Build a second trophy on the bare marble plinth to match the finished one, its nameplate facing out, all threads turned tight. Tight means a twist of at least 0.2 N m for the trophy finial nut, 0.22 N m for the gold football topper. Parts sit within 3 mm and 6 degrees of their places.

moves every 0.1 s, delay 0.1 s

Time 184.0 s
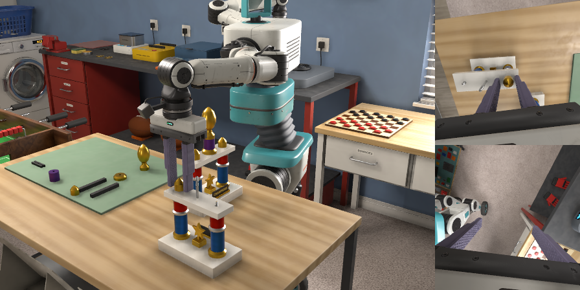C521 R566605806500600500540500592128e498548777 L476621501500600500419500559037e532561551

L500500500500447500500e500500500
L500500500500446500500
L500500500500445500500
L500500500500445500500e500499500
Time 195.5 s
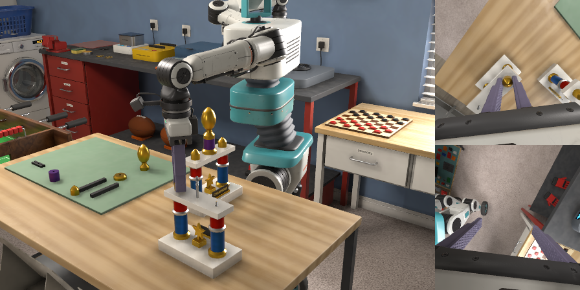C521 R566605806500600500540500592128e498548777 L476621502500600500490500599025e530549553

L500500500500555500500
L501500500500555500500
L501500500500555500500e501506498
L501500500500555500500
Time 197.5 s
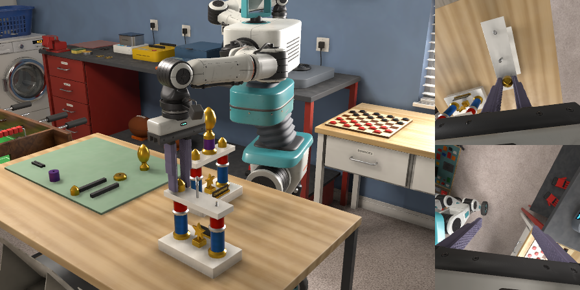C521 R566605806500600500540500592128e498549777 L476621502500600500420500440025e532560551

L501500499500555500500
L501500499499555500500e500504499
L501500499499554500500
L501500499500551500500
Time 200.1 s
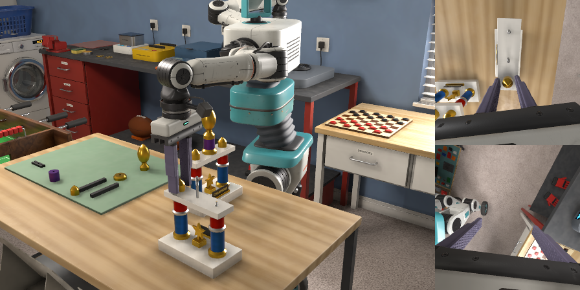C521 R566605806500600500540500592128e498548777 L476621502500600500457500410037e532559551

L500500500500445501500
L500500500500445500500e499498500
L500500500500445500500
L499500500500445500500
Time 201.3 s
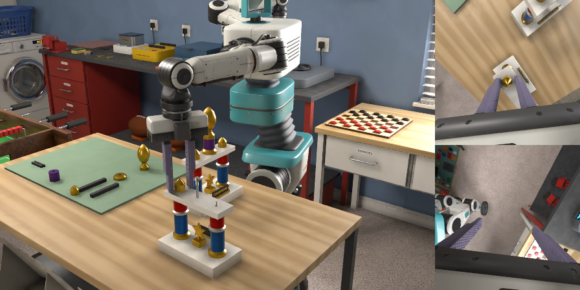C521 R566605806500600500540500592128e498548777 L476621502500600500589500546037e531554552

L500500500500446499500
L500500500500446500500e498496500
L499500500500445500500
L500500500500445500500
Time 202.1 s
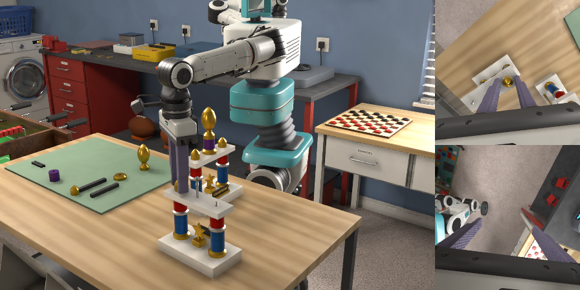C521 R566605806500600500540500592128e498548777 L476621502500600500459500591037e530548553

L500500500500500500463
hold
hold
hold
hold
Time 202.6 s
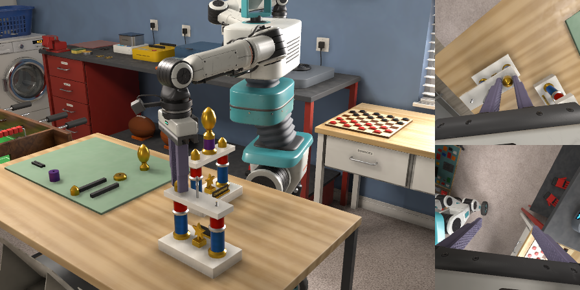C521 R566605806500600500540500592128e498548777 L476621502500600500457500590025e530548553

hold
L500500499500504500500
L500500499500523500500
L500500499500544500500
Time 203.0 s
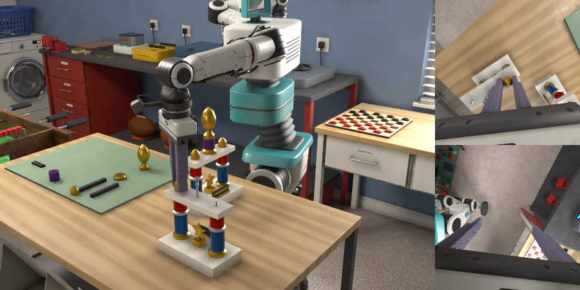C521 R566605806500600500540500592128e498548777 L476621502500600500464500593024e530548553

L500500500500553500500e502509498
L500500500500554500500
L500500500500555500500
L500500500500555500500
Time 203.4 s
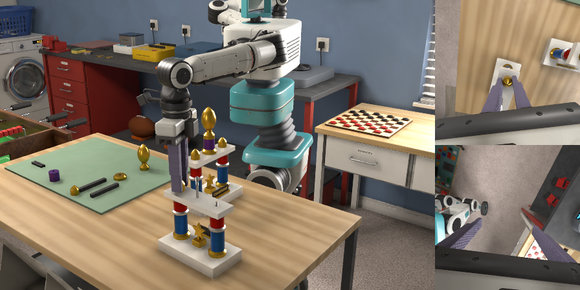C521 R566605806500600500540500592128e498548777 L476621502500600500541500591024e531551553

L500500500500555500500e501508498
L500500500500555500500
L501500500500555500500
L501500500500555500500e502507499
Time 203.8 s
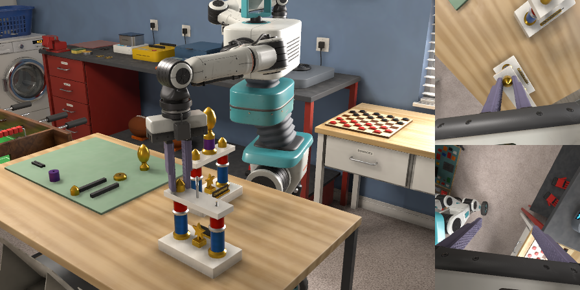C521 R566605806500600500540500592128e498548777 L476621502500600500595500531024e531554552

L501500500500555500500
L501500500500555500500
L501500500500555500500
L501500500500554500500e501506499
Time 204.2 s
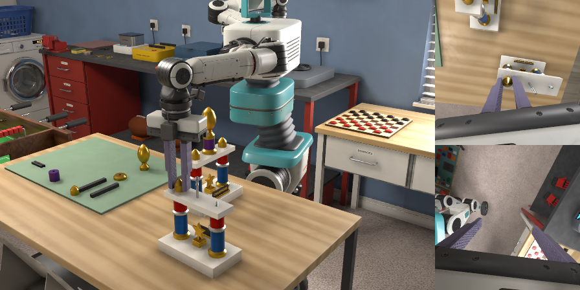C521 R566605806500600500540500592128e498548777 L476621502500600500587500450024e532556552

L501500500500554500500
L501500500500555500500
L501500500500555500500e500505499
L502500500500555500500
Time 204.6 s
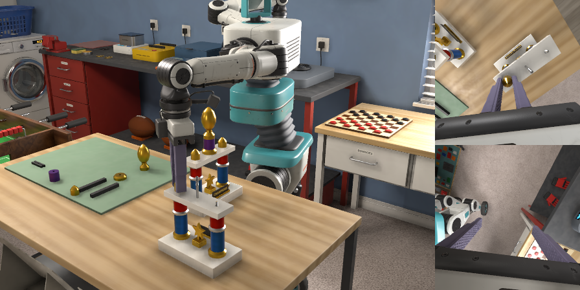C521 R566605806500600500540500592128e498548777 L476621502500600500522500402024e532558552

L502500500500555500500
L502500500500555500500
L501500499500554500500e499504499
L501500499500554500500
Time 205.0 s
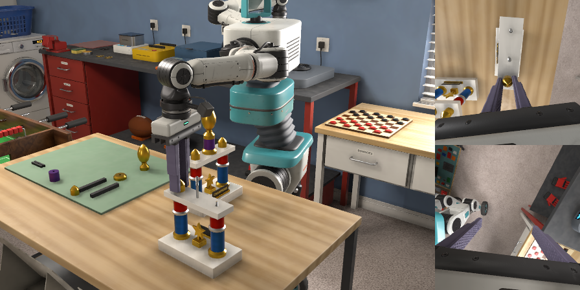C521 R566605806500600500540500592128e498548777 L476621502499600500442500418024e532559552

L501500499500555500500
L501500499499555500500e500503499
L501500499499555500500
L501500499500555500500
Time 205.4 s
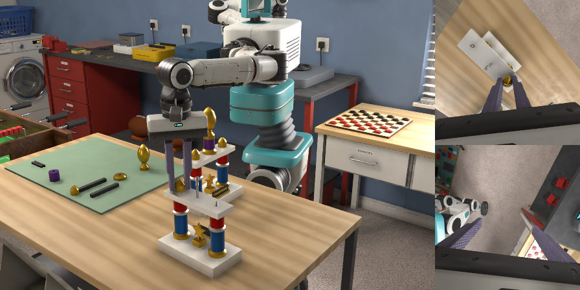C521 R566605806500600500540500592128e498548777 L476621502500600500401500488024e532561551

L501500499500555500500e500503500
L501500499500551500500
L501500499500531500500
L500500499499511500500
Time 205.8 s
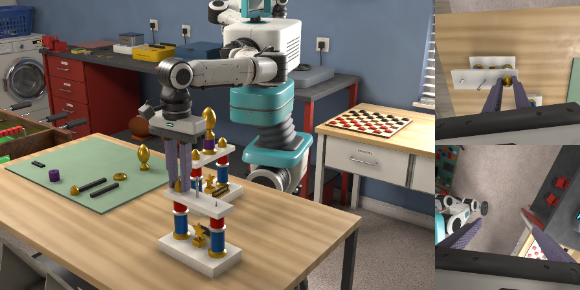C521 R566605806500600500540500592128e498548777 L476621502500600501420500560024e532562551

hold
hold
L500500499500499500513
hold
hold
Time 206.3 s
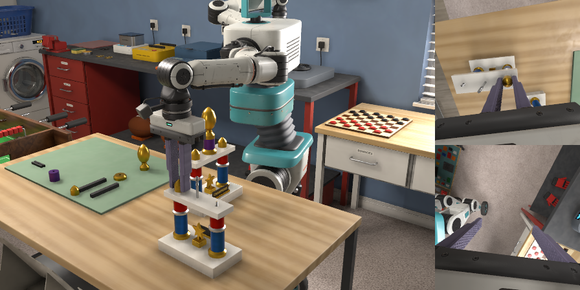C521 R566605806500600500540500592128e498548777 L476621502500600500422500563024e532562551

hold
L500500500500496500500
L500500500500477500500
L500500500500457500500e502501501
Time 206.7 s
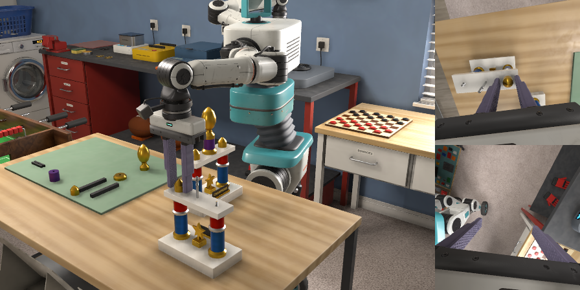C521 R566605806500600500540500592128e498548777 L476621501500600500421500561037e532561551

L500500501500448500500
L500500500500446500500
L500500500500446500500e500500500
L500500500500446500500
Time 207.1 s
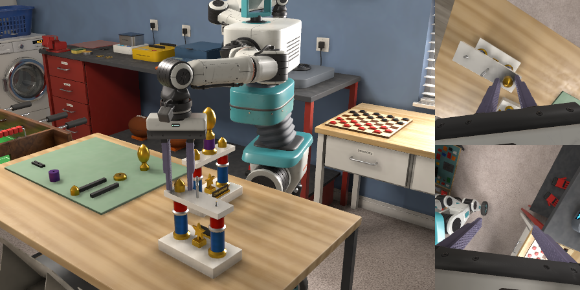C521 R566605806500600500540500592128e498548777 L476621502500600500400500493037e532561551

L500500500500446500500
L500500500500445500500
L500500500500445500500e501498501
L500500500500446500500
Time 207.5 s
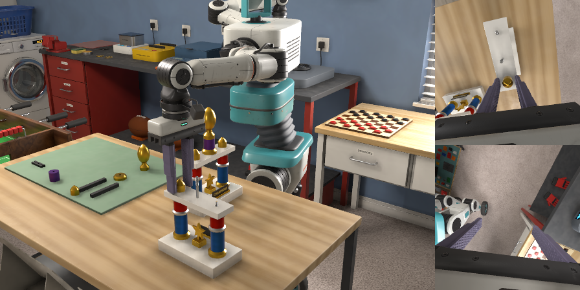C521 R566605806500600500540500592128e498548777 L476621502500600500438500422037e532559551

L500500500500446500500
L500500500499446500500e500498500
L500500500499446500500
L500500500500446501500
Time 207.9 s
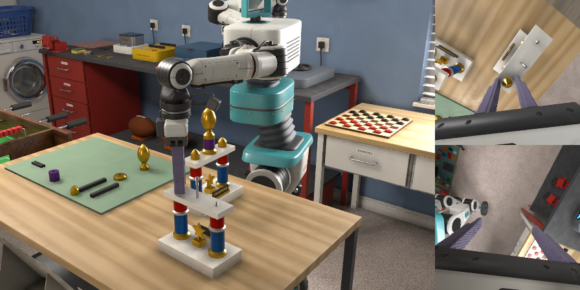C521 R566605806500600500540500592128e498548777 L476621502501600500515500401037e532558552

L500500500500446500500e500497501
L500500500500446500500
L500500500500445500500
L501500500500445500500e501497501
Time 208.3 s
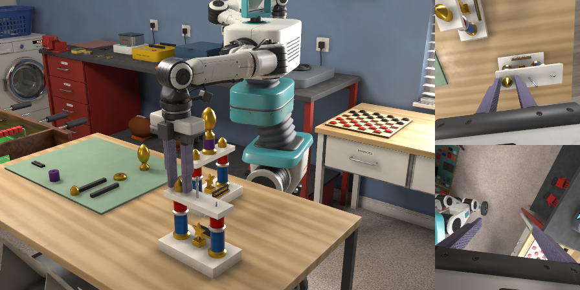C521 R566605806500600500540500592128e498548777 L476621502500600500582500443037e532557552

L500500500500446500500
L499500500500446500500
L500500500500446500500e500495501
L500500500500450500500
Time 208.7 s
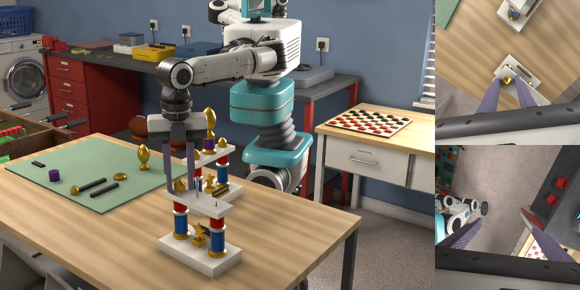C521 R566605806500600500540500592128e498548777 L476621501500600500597500523037e531555552

L500500500500469500500
L500500500500489500500
hold
L500500500500500500492
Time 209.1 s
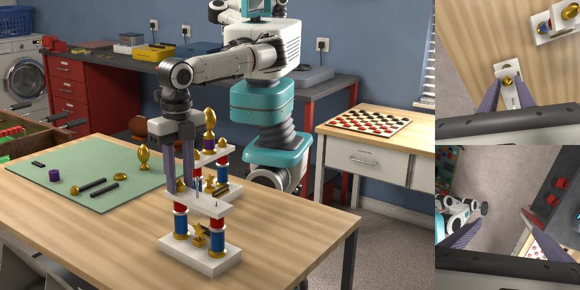C521 R566605806500600500540500592128e498548777 L476621501500600500575500566037e531553552

hold
hold
hold
hold
L500500500500500500492
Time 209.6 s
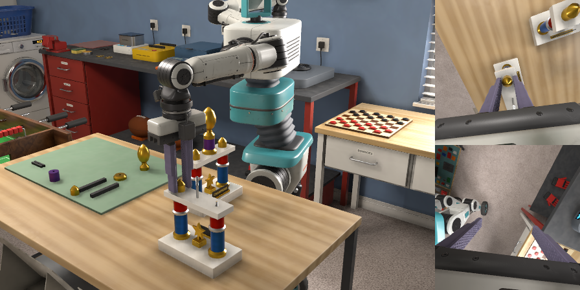C521 R566605806500600500540500592128e498548777 L476621501500600500575500566029e531553552

hold
L500500501500500500492
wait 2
L500500501500504500500
L500500501500523500500
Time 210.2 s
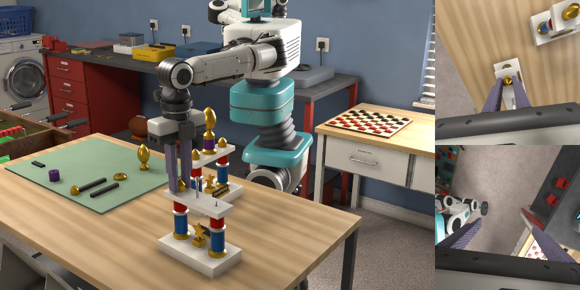C521 R566605806500600500540500592128e498548777 L476621501500600500575500566024e531553552

L500500501500544500500e500507498
L500500501500553500500
L500500501500555500500
L501500501500555500500e500506498
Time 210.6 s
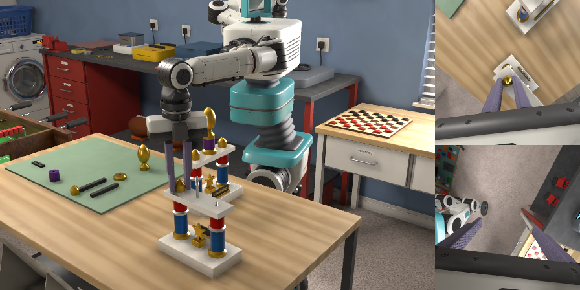C521 R566605806500600500540500592128e498548777 L476621501500600500598500518024e532555552

L501500501500555500500
L501500501500555499500
L501500501500556499500e500505499
L502500501500556500500
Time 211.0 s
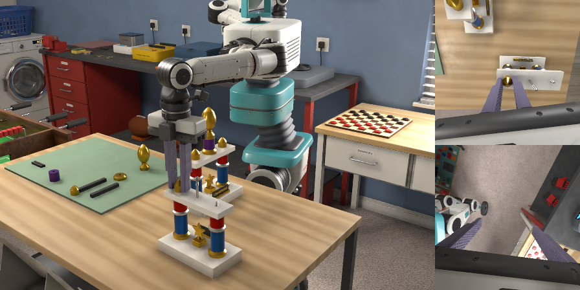C521 R566605806500600500540500592128e498548777 L476622501500600500580500440024e532557552

L502500500500555500500
L502500500500555499500e501505500
L502500500500555499500
L502500500500555499500
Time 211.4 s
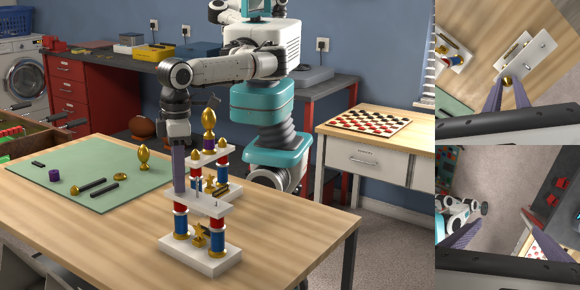C521 R566605806500600500540500592128e498548777 L475622502500600499509500400024e532559552

L502500499500555500500
L502500499500555500500e500505499
L502500499500551500500
L502500499500532499500
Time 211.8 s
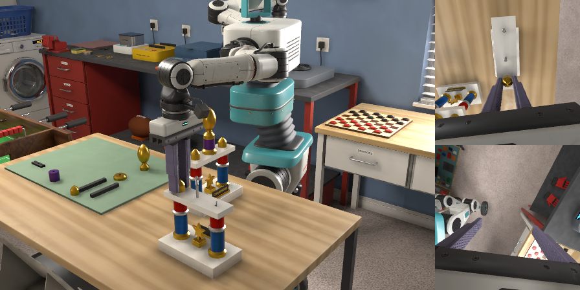C521 R566605806500600500540500592128e498548777 L476622502499600500432500427024e532560551

hold
hold
L501500499499501500500
hold
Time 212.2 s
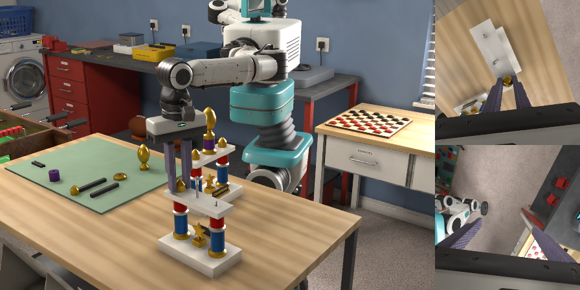C521 R566605806500600500540500592128e498548777 L476622502500600500415500448025e532560551

hold
L501500499500514500500
L501500499500525500500
L501500499500519500500
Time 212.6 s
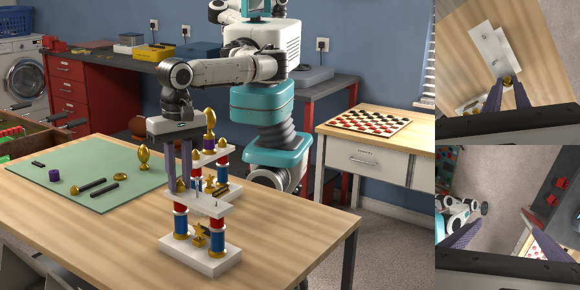C521 R566605806500600500540500592128e498548777 L476622502500600500411500455025e532560551

hold
hold
hold
L500500501500514500500e501505500
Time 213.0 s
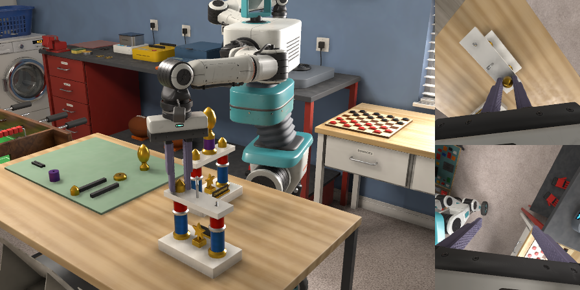C521 R566605806500600500540500592128e498548777 L476622501500600500404500470025e532560551

L500500501500525500500
L500500501500519500500
hold
hold
